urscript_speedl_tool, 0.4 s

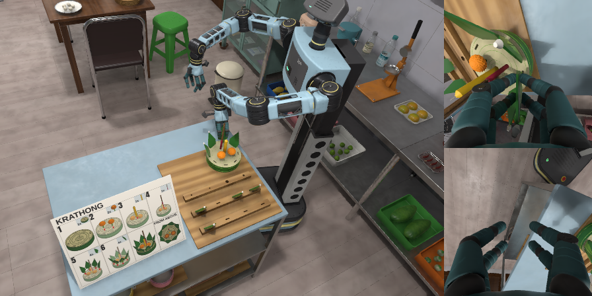R -25 1124 1397, -1 98 -17, 73 -11 -68, 36, tips 19 -26 131, 19 26 131, -19 26 131, -19 -26 131. L 133 1174 1115, 18 92 -36, -10 38 92, 0, tips 19 8 130, 19 -8 131, -19 -8 131, -19 8 131. Base. Camera 2076, 8 75 66, 99 -11 0

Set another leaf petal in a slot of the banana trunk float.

speedl(in_tool([0.000, 0.000, 0.000, 0.00, 0.00, 0.00]), a=5) # right
rq_move(173) # right
set_thumb([0.000, 0.000, 0.000]) # right
set_index([0.000, 0.000, 0.000]) # right
set_middle([0.000, 0.000, 0.000]) # right
set_ring([0.000, 0.000, 0.000]) # right
speedl(in_tool([0.003, 0.009, 0.023, 0.00, 0.00, 0.00]), a=5) # left
rq_move(255) # left
set_thumb([0.000, 0.000, 0.000]) # left
set_index([0.000, 0.000, 0.000]) # left
set_middle([0.000, 0.000, 0.000]) # left
set_ring([0.000, 0.000, 0.000]) # left
set_base([0.000, 0.000, 0.000])
